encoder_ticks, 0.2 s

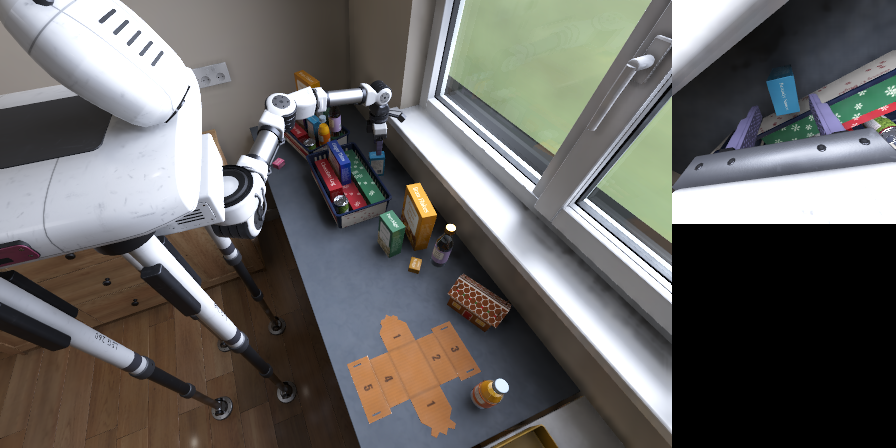R joints -68 101 107 62 72 80 -159, 754 406 142, 1 0 -100, -21 -98 0, 66. Torso joints 638. Base. Camera 382 -534 921, 11 61 -78, 97 -25 -6
1272,3193,3265,2758,2871,2954,238,66,638,0,0,2048

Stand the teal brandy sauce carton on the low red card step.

1279,3157,3286,2753,2891,2918,235,52,638,0,0,2048
